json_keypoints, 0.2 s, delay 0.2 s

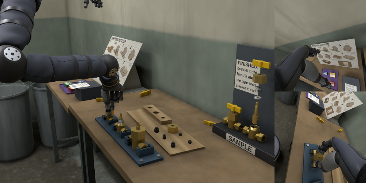R 223 -404 54, 0 1 -100, 89 46 0, 21, tips 15 28 124, 24 64 125, 6 65 125, -10 43 56, -22 42 51. L 581 -93 427, 0 0 -100, -100 0 0, 96, tips 15 12 123, 21 -106 124, 4 -106 125, -13 -107 122, -28 -104 102. Base. Camera -624 -999 448, 83 47 -30, 48 -88 -3
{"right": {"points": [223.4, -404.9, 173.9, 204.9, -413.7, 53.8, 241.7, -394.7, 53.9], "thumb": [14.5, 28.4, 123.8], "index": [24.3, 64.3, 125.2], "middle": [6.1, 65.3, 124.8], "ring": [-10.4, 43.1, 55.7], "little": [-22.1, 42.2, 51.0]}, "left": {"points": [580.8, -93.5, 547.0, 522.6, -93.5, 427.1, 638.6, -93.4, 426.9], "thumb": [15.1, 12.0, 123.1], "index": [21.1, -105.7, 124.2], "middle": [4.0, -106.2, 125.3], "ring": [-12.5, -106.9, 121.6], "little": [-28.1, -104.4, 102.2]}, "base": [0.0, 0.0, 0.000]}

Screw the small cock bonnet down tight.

{"right": {"points": [223.4, -403.9, 172.9, 210.7, -399.3, 53.0, 235.7, -408.6, 52.9], "thumb": [17.0, 48.1, 117.8], "index": [22.5, 53.8, 122.0], "middle": [6.1, 56.0, 121.3], "ring": [-10.1, 42.5, 55.7], "little": [-21.4, 41.3, 50.7]}, "left": {"points": [580.4, -93.5, 547.3, 522.3, -93.5, 427.4, 638.3, -93.5, 427.3]}, "base": [-0.1, 0.0, 0.000]}
